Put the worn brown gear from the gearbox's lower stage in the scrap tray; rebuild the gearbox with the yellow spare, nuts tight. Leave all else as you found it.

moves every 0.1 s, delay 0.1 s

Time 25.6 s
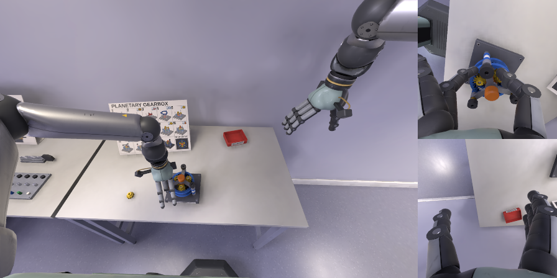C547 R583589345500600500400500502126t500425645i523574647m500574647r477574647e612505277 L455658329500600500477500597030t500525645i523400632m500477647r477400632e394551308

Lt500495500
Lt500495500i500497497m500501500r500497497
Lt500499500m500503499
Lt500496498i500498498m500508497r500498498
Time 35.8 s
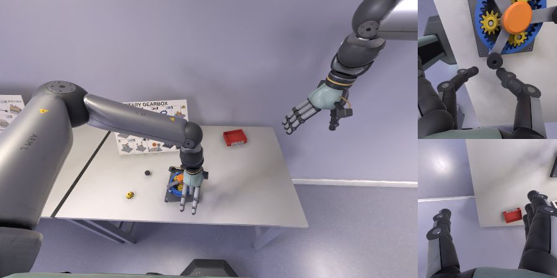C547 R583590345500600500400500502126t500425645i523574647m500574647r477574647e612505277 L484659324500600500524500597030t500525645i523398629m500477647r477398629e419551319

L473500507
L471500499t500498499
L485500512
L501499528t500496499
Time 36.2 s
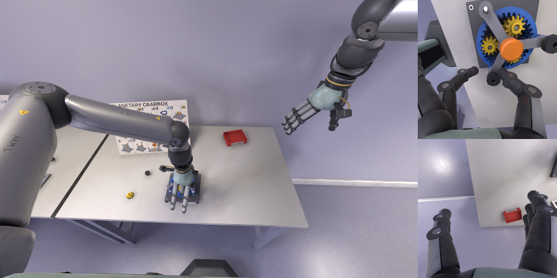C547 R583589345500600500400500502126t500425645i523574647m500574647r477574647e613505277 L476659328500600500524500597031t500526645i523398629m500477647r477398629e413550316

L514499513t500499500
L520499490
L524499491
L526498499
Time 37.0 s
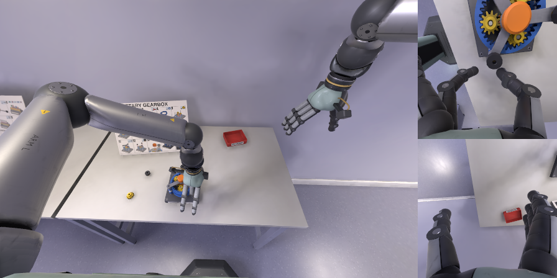C547 R583590345500600500400500502126t500425645i523574647m500574647r477574647e612505277 L484659323500600500524500597030t500525645i523398629m500477647r477398629e419552319

L473499508
L471500500
L485500512t500496499
L501499528t500496499
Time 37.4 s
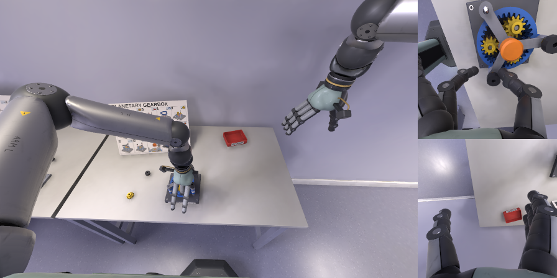C547 R583590345500600500400500502126t500425645i523574647m500574647r477574647e613505277 L476659328500600500524500597031t500526645i523398629m500477647r477398629e413551316

L514498514
L520499492t500499500
L524499490
L527498498m500502499
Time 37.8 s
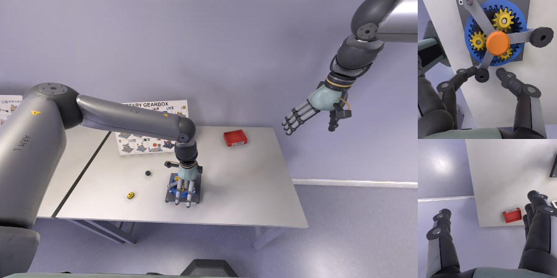C547 R583590345500600500400500502126t500425645i523574647m500574647r477574647e613505277 L483659330500600500524500597033t500524645i523398629m500473648r477398629e419552318

L514499486e511498503
L497500470m500504499
L484499483
L478499506
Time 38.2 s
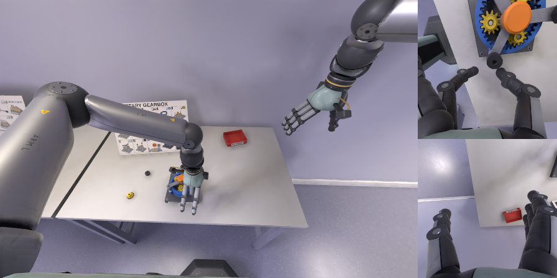C547 R583590345500600500400500502126t500425645i523574647m500574647r477574647e612505277 L484659323500600500524500597029t500524645i523398629m500477646r477398629e419551319

L473500508
L469500497t500498499
L479500492
Lt500496499
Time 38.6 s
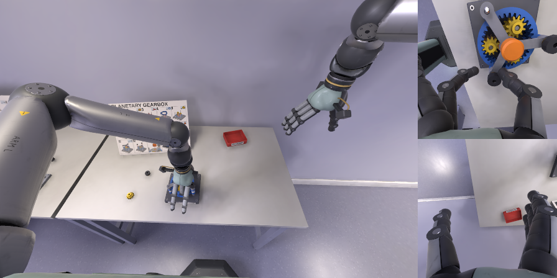C547 R583590345500600500400500502126t500425645i523574647m500574647r477574647e613505277 L475659324500600500523500597031t500526645i523398629m500478647r477398629e411551316

hold
Lt500499500
L500499500
hold
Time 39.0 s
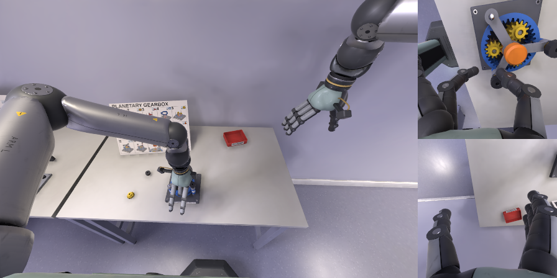C547 R583590346500600500400500502126t500425645i523574647m500574647r477574647e612505277 L475659324500600500523500597029t500524645i523398629m500478647r477398629e411551316

hold
L498499499
hold
hold
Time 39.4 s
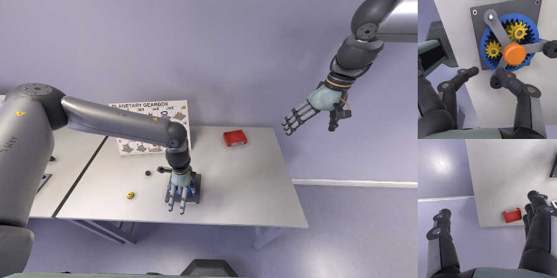C547 R583590345500600500400500502126t500425645i523574647m500574647r477574647e613505277 L474659325500600500523500597029t500524645i523398629m500478647r477398629e411551316

hold
L504500519
L510500534
L515500515
L519499490
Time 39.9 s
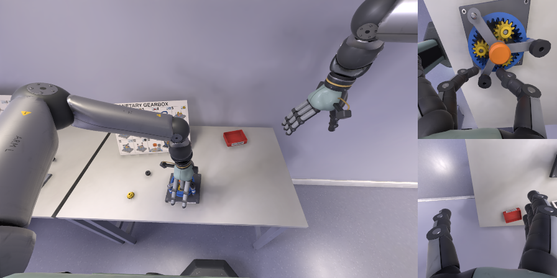C547 R583590346500600500400500502126t500425645i523574647m500574647r477574647e613505277 L477659333500600500523500597029t500524645i523398629m500478647r477398629e416551318

L524499489m500499500
L528498498
L515499486m500505499
L498499470m500506499
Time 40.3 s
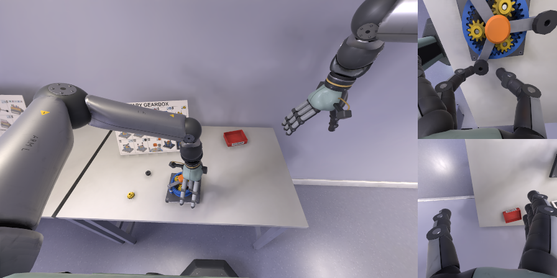C547 R583590345500600500400500502126t500425645i523574647m500574647r477574647e613505277 L487659331500600500524500597032t500524645i523398629m500474647r477398629e423553320

L485500483m500502500e485497497
L478499506
L473499508
L471500499
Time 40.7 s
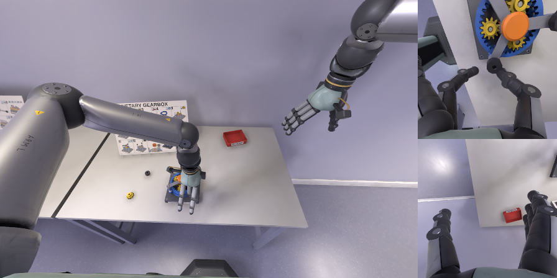C547 R583590345500600500400500502126t500425645i523574647m500574647r477574647e612505277 L481659326500600500524499597031t500526645i523398629m500477647r477398629e415551317

L485500512
L502499528
L514498514
L520499491
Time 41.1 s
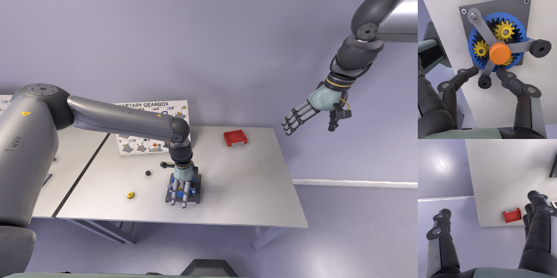C547 R583590345500600500400500502126t500425645i523574647m500574647r477574647e613505277 L478659333500600500523500597030t500525645i523398629m500477647r477398629e416551318

L524499490
L527498499
L514499486m500505499
L497500470e494499499
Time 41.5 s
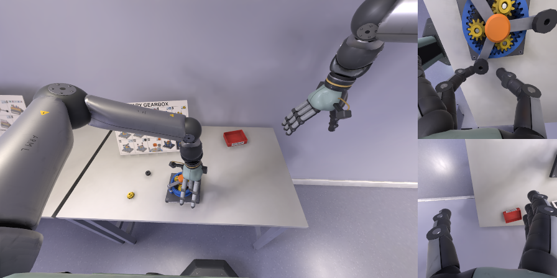C547 R583590345500600500400500502126t500425645i523574647m500574647r477574647e612505277 L487659330500600500524500597032t500525645i523398629m500475647r477398629e422553319

L484500484
L478499507
L473499508m500499500
L471500500
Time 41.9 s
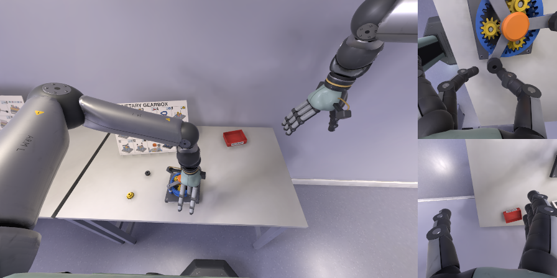C547 R583590345500600500400500502126t500425645i523574647m500574647r477574647e612505277 L481659327500600500524499597031t500526645i523398629m500477647r477398629e415551317

L485500512
L502499528
L514498514
L520499490m500501500
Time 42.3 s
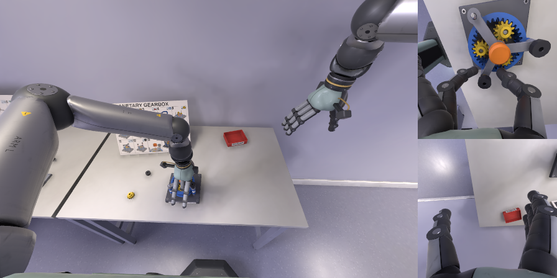C547 R583590345500600500400500502126t500425645i523574647m500574647r477574647e613505277 L478659333500600500523500597031t500525645i523398629m500476647r477398629e416552318

L524499491
L527499499
L514499486m500505499
L496500470m500506499e494498499
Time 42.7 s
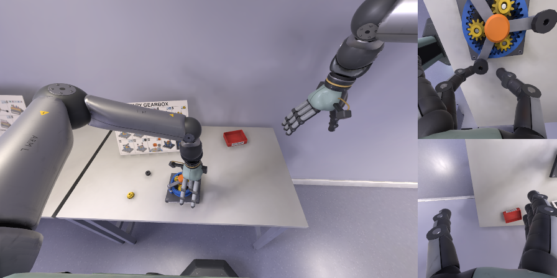C547 R583590345500600500400500502126t500425645i523574647m500574647r477574647e612505277 L487659330500600500524500597032t500525645i523398629m500475647r477398629e422553319

L484500484m500501500e485496497
L479499506
L473499507
L471500500
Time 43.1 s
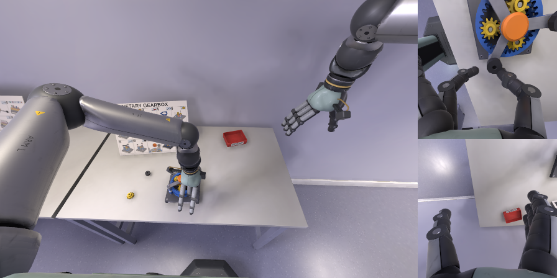C547 R583590345500600500400500502126t500425645i523574647m500574647r477574647e612505277 L481659326500600501524499597031t500526645i523398629m500477647r477398629e414551317

L485500512
L502499528t500497499
L514498514t500499500
L520499491
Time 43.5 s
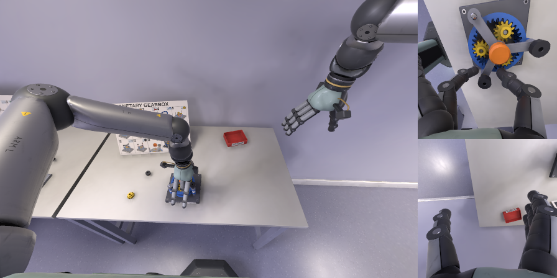C547 R583590345500600500400500502126t500425645i523574647m500574647r477574647e613505277 L478659333500600500523500597030t500525645i523398629m500477647r477398629e416552318

L524499491
L527499498m500502499
L512499486m500506498
L496500469
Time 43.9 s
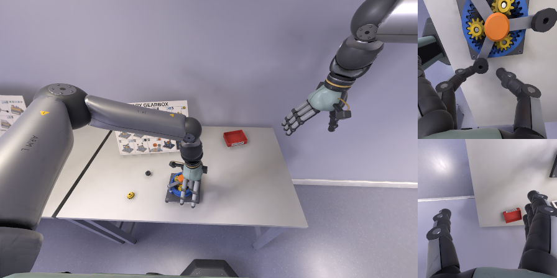C547 R583590345500600500400500502126t500425645i523574647m500574647r477574647e612505277 L487659330500600500523500597031t500525645i523398629m500475647r477398629e422553319

L484500484m500501500e485496497
L479499507e486496496
L474499508e479498494
L473500499e477500493
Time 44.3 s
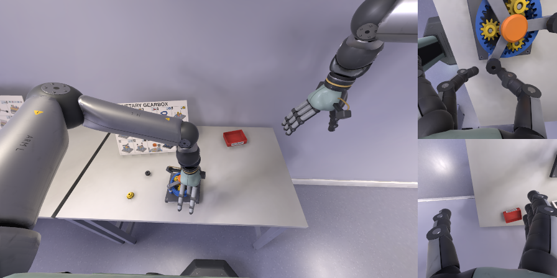C547 R583590345500600500400500502126t500425645i523574647m500574647r477574647e612505277 L481658326500600501523499597032t500527646i523398629m500477647r477398629e415551317

L487499512e493497498
L503499529t500498499
L514500514
L520500491
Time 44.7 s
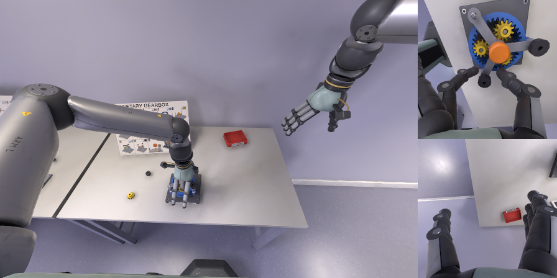C547 R583591346500600500400500502126t500425645i523574647m500574647r477574647e613506278 L478660333500600500523500597030t500525645i523398629m500477647r477398629e416552318

L524498490
L525498499t500501500
L512499486m500505499
L496500470
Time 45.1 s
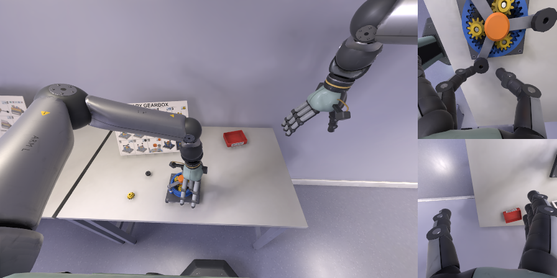C547 R583591345500600500400500502126t500425645i523574647m500574647r477574647e612505277 L487659330500600500523500597031t500524645i523398629m500476647r477398629e422553319

L485499486m500501499
L482499511m500499500
L487499515m500499500
Lt500499500
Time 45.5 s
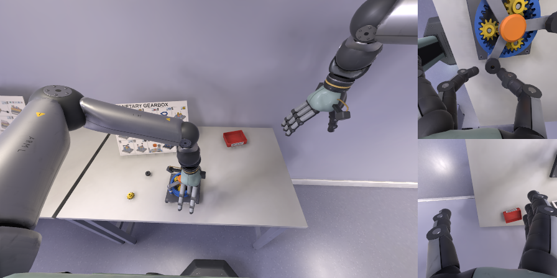C547 R583591346500600500400500502126t500425645i523574647m500574647r477574647e613505278 L482659328500600500523500597030t500525645i523398629m500477646r477398629e417553318

hold
L500499499
Lt500499500m500501500
Lt500496500m500504500
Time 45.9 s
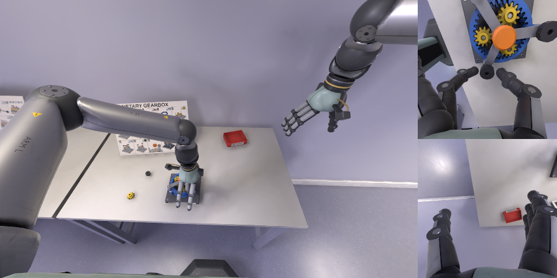C547 R583591345500600500400500502126t500425645i523574647m500574647r477574647e612505277 L481659328500600500524500597030t500525645i523398629m500477646r477398629e417553318

Lt500496500
Lt500496500m500504500
Lt500496500m500504500
Lt500499500m500502500
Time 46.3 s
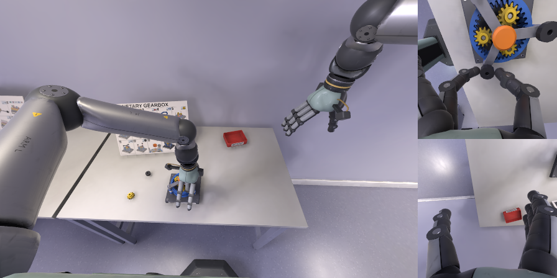C547 R583591345500600500400500502126t500425645i523574647m500574647r477574647e613505277 L481659328500600500523500597023t500521645i523398629m500480647r477398629e417553318

Lt500497499i500502502m500506498r500502502
Lt500495498i500505504m500509497r500505504
Li500506505r500506505
Lt500493498i500506505m500510497r500506505
Li500506505r500506505
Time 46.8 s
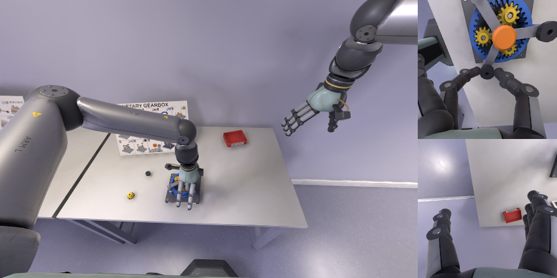C547 R583591345500600500400500502126t500425645i523574647m500574647r477574647e613505277 L481659328500600500523500597021t500520645i523402633m500481646r477402633e417553318

Li500507505m500510497r500507505
L499498499i500507504r500507504
L499489499i500507504m500511496r500507504
L497479500i500507504r500507504
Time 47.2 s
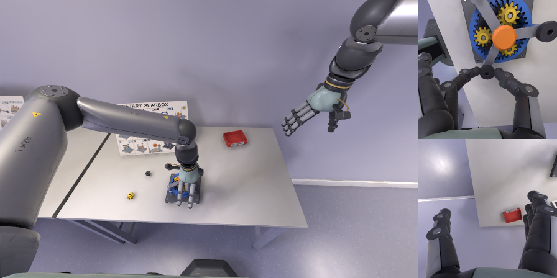C547 R583591345500600500400500502126t500425645i523574647m500574647r477574647e613505277 L481659328500600500523500597021t500520645i523410638m500481646r477410638e416552318

L489479505500499500500t500493498i500507504r500507504
L479484510500498500500i500506503r500506503
L467491516500497500500i500506503m500512496r500506503e475490490
L458497521500496500500i500505503r500505503e471495488
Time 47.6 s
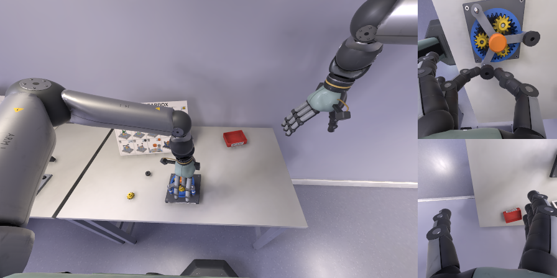C547 R583591345500600500400500502126t500425645i523574647m500574647r477574647e612506277 L475651332500600500522500598021t500520645i523418642m500482646r477418642e409547315

L453499523500496500500e471499487
L451500524500495500500t500492497e471498486
L451506524500495500500i500502501r500502501e475502487
L453511524500496500500e482505490
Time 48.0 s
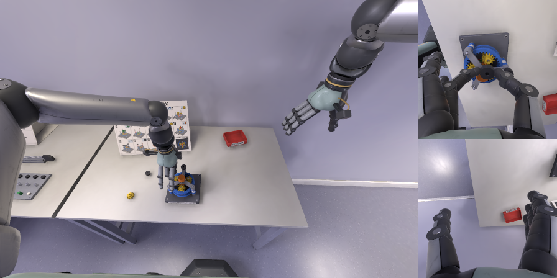C547 R583590345500600500400500502126t500425645i523574647m500574647r477574647e613505277 L453651344500600500514500599020t500520644i523422645m500482646r477422645e396546309

L455521523500496501500
L459528521501496500500
L463533519501497500500
L466536516501497501500
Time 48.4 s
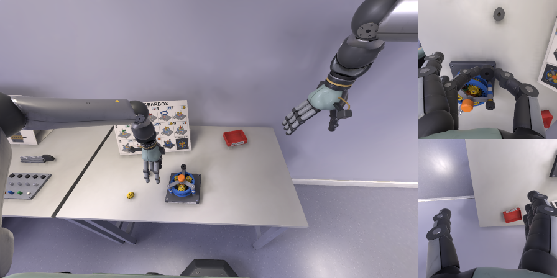C547 R583590345500600500400500502126t500425645i523574647m500574647r477574647e613505277 L436660353500600500509500600020t500520644i523422645m500482646r477422645e392551306

L477542511
L488545505501499500500
L496537501
L500523500
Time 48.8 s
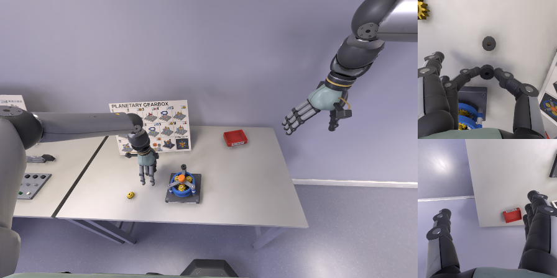C547 R583590345500600500400500502126t500425645i523574647m500574647r477574647e613505277 L428679357500600500506500600020t500520644i523422645m500482646r477422645e395562308

L501511499
hold
hold
hold
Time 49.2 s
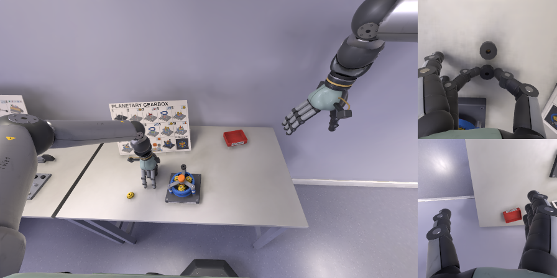C547 R583590345500600500400500502126t500425645i523574647m500574647r477574647e613505277 L428683357500600500507500600020t500520644i523422645m500482646r477422645e395564308

hold
hold
L501499498
hold
hold
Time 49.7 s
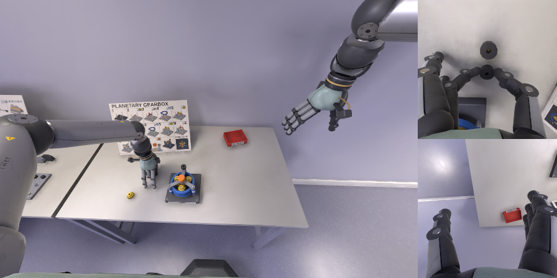C547 R583590345500600500400500502126t500425645i523574647m500574647r477574647e613505277 L428683357500600500506500600020t500520644i523422645m500482646r477422645e395564308

L500500499
hold
hold
Lt500496499m500507498
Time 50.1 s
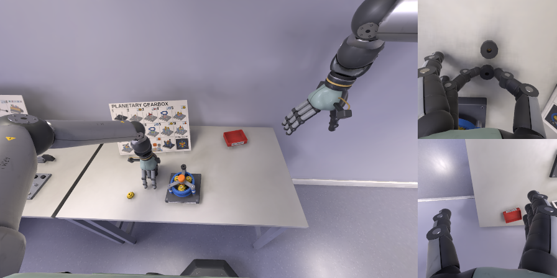C547 R583590345500600500400500502126t500425645i523574647m500574647r477574647e613505277 L428683357500600500506500600020t500520644i523422645m500482646r477422645e395564308

Lt500501500m500501500
Lm500499500
hold
Lt500501500m500499500
Lt500501500m500499500
Lt500504500m500496500
